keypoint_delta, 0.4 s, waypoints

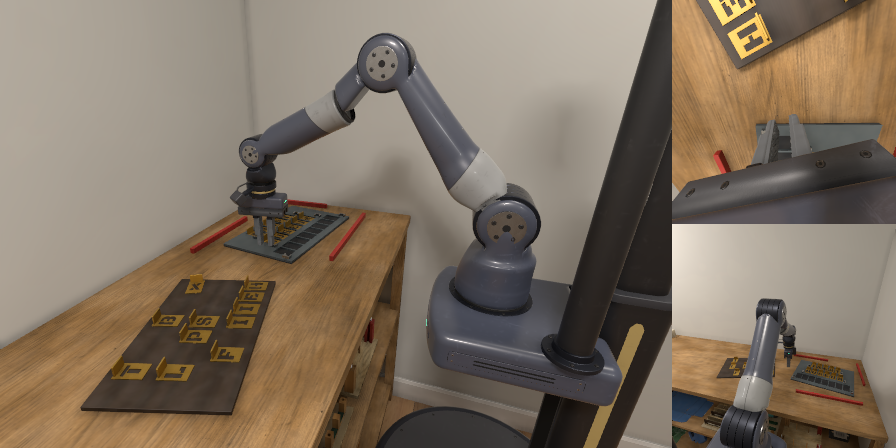R -173 395 834, 0 100 1, -98 0 17, 17. Base. Camera 468, 0 39 92, 100 -1 0

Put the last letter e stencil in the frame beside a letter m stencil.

R474511350499500504498500494 B500500500
